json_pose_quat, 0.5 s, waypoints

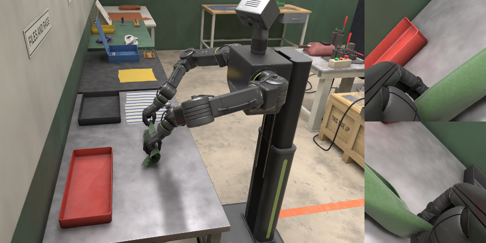R 489 -216 37, 0 0 -100, 100 -1 0, 2, tips 12 28 106, 21 41 105, 8 43 106, -8 35 47, -18 35 42. L 501 26 40, 0 0 -100, -100 2 0, 22, tips 13 -13 105, 21 -47 106, 6 -48 105, -8 -36 46, -18 -35 43. Base. Camera 596 1143 822, -17 -85 -49, -98 19 3
{"right": {"position": [0.489, -0.216, 0.037], "rotation": [0.003, -0.712, -0.702, 0.000], "gripper": 0.002, "thumb": [0.012, 0.028, 0.106], "index": [0.021, 0.041, 0.105], "middle": [0.008, 0.043, 0.106], "ring": [-0.008, 0.035, 0.047], "little": [-0.018, 0.035, 0.042]}, "left": {"position": [0.501, 0.026, 0.040], "rotation": [0.001, 0.702, -0.712, 0.000], "gripper": 0.022, "thumb": [0.013, -0.013, 0.105], "index": [0.021, -0.047, 0.106], "middle": [0.006, -0.048, 0.105], "ring": [-0.008, -0.036, 0.046], "little": [-0.018, -0.035, 0.043]}, "base": [0.000, 0.000, 0.000]}

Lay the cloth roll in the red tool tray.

{"right": {"position": [0.491, -0.216, 0.051], "gripper": 0.000, "thumb": [0.015, 0.051, 0.097], "index": [0.017, 0.031, 0.101], "middle": [0.005, 0.034, 0.101], "ring": [-0.009, 0.036, 0.047]}, "left": {"position": [0.503, 0.026, 0.054], "rotation": [-0.001, 0.702, -0.713, 0.000], "gripper": 0.007, "thumb": [0.015, -0.036, 0.100], "index": [0.018, -0.034, 0.101], "middle": [0.004, -0.035, 0.101], "ring": [-0.008, -0.036, 0.047]}}
